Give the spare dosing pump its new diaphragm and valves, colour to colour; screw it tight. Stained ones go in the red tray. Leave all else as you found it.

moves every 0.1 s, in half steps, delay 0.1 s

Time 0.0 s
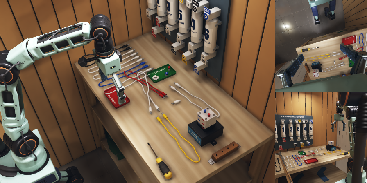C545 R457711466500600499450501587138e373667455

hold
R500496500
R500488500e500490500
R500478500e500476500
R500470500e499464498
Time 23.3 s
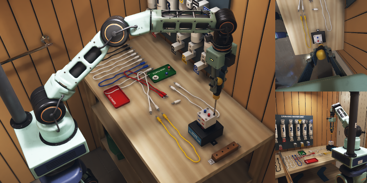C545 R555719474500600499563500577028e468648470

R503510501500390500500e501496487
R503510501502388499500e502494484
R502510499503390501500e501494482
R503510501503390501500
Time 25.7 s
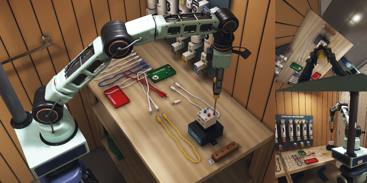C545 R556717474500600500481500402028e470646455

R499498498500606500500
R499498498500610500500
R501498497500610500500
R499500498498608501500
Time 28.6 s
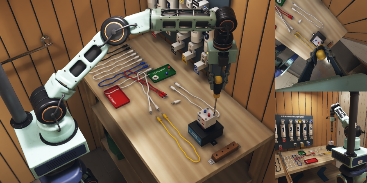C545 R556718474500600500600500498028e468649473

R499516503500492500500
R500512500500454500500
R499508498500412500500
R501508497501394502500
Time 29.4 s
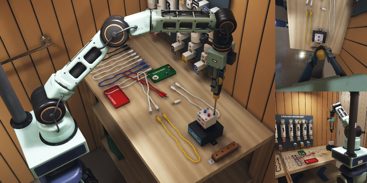C545 R555719474500600499540501592028e468648469

R502506499502390499500
R503506501502388499500
R503506501502388499500
R503506501502390499500e501496488
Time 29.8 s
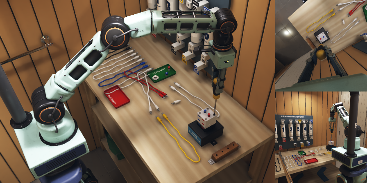C545 R555719474500600499468501595028e468647466

R501506502502390499500
R502506504503390501500
R502506504503390501500
R501506502503388501500
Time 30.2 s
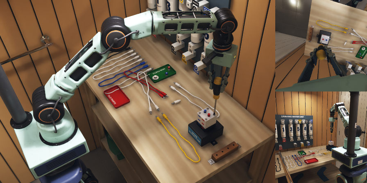C545 R556719474500600499405500531028e469646462

R499506503503388501500
R499506503503390501500
R499506503503390503500
R499506503503390503500
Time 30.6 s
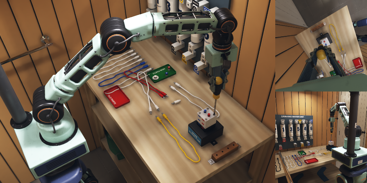C545 R556719474501600499413500450028e469645458

R498506501503388503500
R498506501502390504500
R498506501502396504500
R498506501501436502500
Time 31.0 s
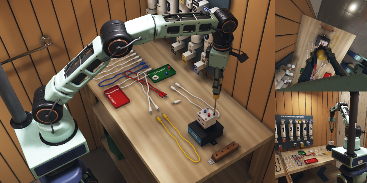C545 R556719474501600499468499405028e469645455

R497506499501474502500
hold
R500506500502500504500
hold
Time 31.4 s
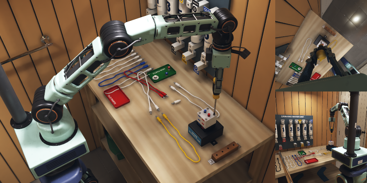C545 R556719474501600499487499401028e470645454

hold
R498496501
R498486501501508502500
R497484499501546502500
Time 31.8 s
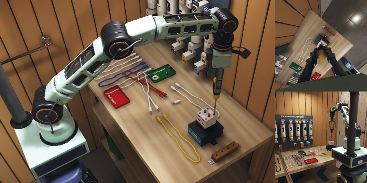C545 R556718474500600499487499401028e470646454

R498492496500588500500
R500498500500606500500
R500500500500608500500
R499500498498612501500e497500523
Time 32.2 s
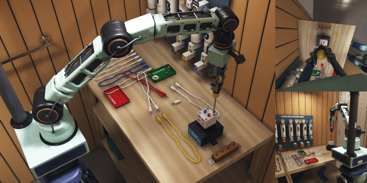C545 R556717474500600500430500429028e469645456

R499498498498610501500
R500500500500610500500
R500500500500612500500
R500498500500608500500
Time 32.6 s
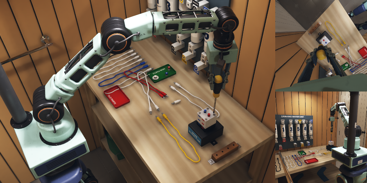C545 R556717474500600500400500506028e469645460

R500500500498608501500
R500500500498612501500
R498500501500612500500
R498500501500608500500
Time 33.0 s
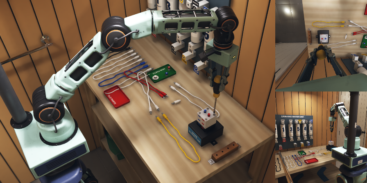C545 R556717474500600500437500577028e468646463

R500498500500610500500
R500500500498610501500
R500500500500610500500
R501500502500610500500e499508522
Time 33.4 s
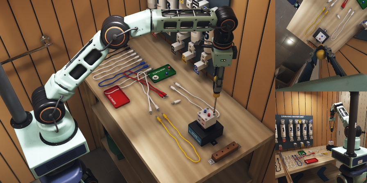C545 R555717474500600500526500597028e468646467

R500500500500608500500
R501502502498610501500
R500502500500610500500
R502502499500612500500
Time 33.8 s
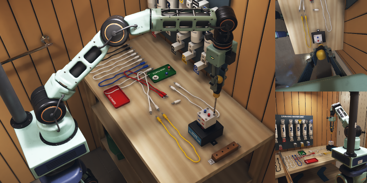C545 R555717474500600500583500555028e468648471

R503504501500602500500
R501510502500562500500
R500516500500514500500
R499512498500458500500
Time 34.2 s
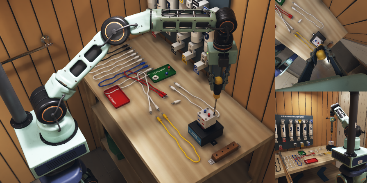C545 R556719474500600500600500501028e468649473

R500508500500412500500
R502508499500392500500
R502508499500388500500
R502508499501388502500
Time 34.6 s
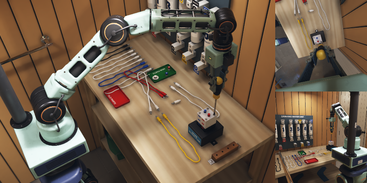C545 R555719474500600499575500567028e468648470

R503508501500386500500
R500506500502386499500
R500506500502388499500e500496489
R503506501503388501500
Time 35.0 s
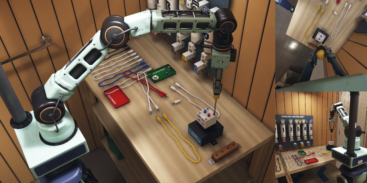C545 R555719474500600500500500600028e468647467

R503506503500388500500
R501506502502386499500
R500506500502388499500
R501506502503388501500
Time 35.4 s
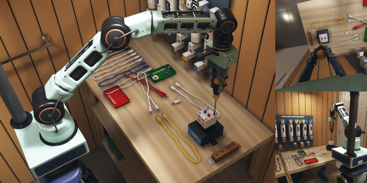C545 R555719474500600499425501567028e468646464

R503506501503388501500
R501506502503390501500
R501506502503388501500
R501506502503388501500
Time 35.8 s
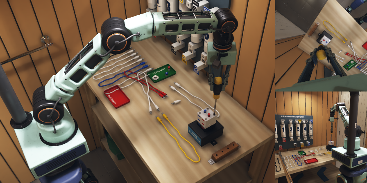C545 R556719474500600499400500490028e469646460

R501506502503386501500
R499506503503386501500
R499506503503388501500
R498506501503386501500
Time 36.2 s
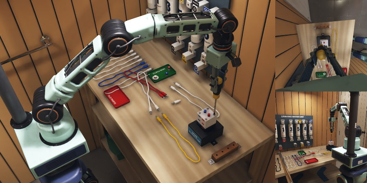C545 R556719474501600499432500426028e469646457

R500506500501394502500
R500506500501434502500
R500506500501474502500
hold
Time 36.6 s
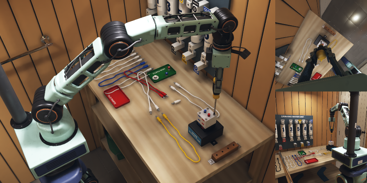C545 R556719474501600499487499401028e470646454

hold
R500496500501500502500
R500486500501508502500
R498484501501546502500
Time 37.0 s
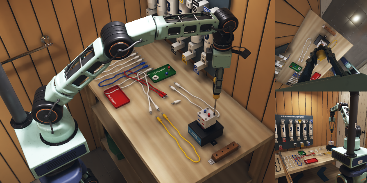C545 R556718474500600500485500401028e470646454

R500492500500588500500
R499498498500606500500e495496519
R499498498500610500500
R500498500498608501500
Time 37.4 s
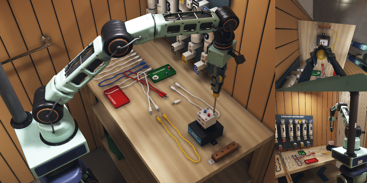C545 R556717474500600500422500437028e469645457

R500500500498608501500
R500502500500608500500
R499500498500610500500
R497498499500612500500
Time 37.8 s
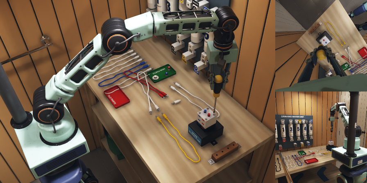C545 R556717474500600500400500504028e469646459

R500500500498612501500
R500500500498610501500
R500500500500610500500
R500498500500612500500
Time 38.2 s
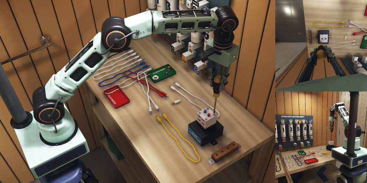C545 R556717474500600500445500584028e468646463

R500498500500610500500
R501500502500610500500
R501500502500608500500
R501500502500610500500e500506524
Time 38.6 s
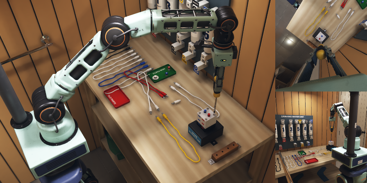C545 R556717474500600500524500597028e468647467

R500500500498612501500
R500502500498608501500
R500502500500608500500
R500502500500612500500
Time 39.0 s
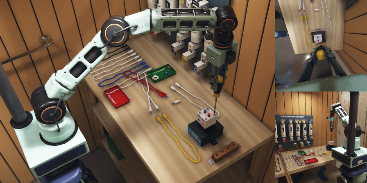C545 R556717474500600500588500547028e468648471

R501504502500604500500
R502510499500566500500
R502516499500516500500
R500512500500458500500
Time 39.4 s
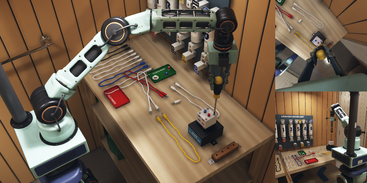C545 R556718474500600500600500499028e468649473

R500508500500412500500
R500508500500392500500
R500508500502388499500
R502508499502388499500
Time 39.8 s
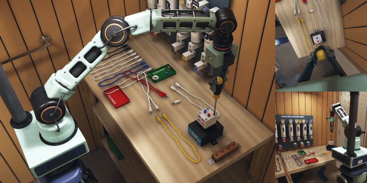C545 R556719474500600499581500558028e468648471

R503508501500386500500
R503508501500388500500
R502508499502388499500
R502506499502388499500e501496488
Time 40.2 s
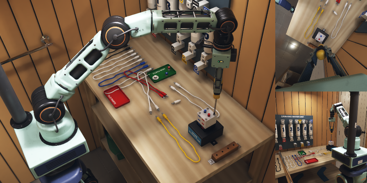C545 R556719474500600499500501600028e468647466

R503506501502388499500
R501506502500388500500
R501506502502388499500
R501506502502386499500
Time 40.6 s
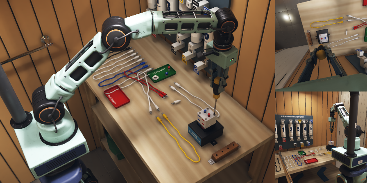C545 R556719474500600499426501567028e468646463

R501506502503386501500
R501506502503386501500
R501506502503388501500
R501506502503388501500
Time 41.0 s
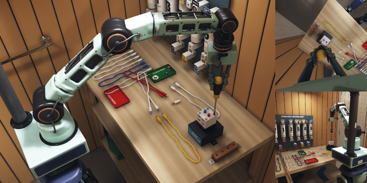C545 R556719474500600499401500489028e469646459

R501506502503388501500
R500506500503386501500
R498506501503386501500
R498506501503386501500
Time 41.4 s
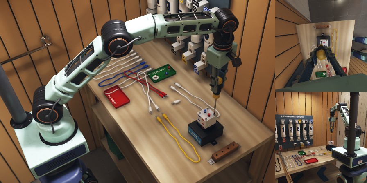C545 R556719474500600499441500419028e470646455

R499506503501396502500
R501506502501434502500
R500506500501474502500
hold
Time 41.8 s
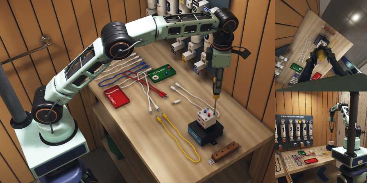C545 R556719474500600499487499401028e470646453

hold
R498496501
R498486501501506502500
R498484501500546500500
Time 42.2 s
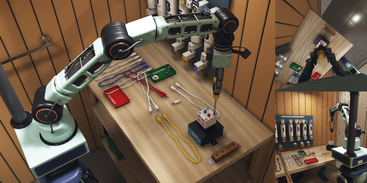C545 R556718474500600500485500401028e470646453

R500492500500588500500
R500498500500606500500
R500500500500610500500
R500500500500610500500e494498522
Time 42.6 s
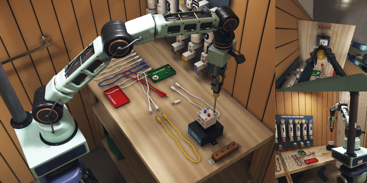C545 R556717474500600500422500437028e469645456

R500500500500610500500
R500500500498612501500
R499498498498610501500
R500498500500610500500
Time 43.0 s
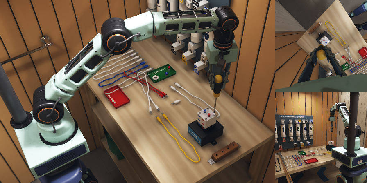C545 R556717474500600500401500516028e469646460

R500500500500610500500
R498500501500608500500
R500500500498610501500
R500498500500610500500
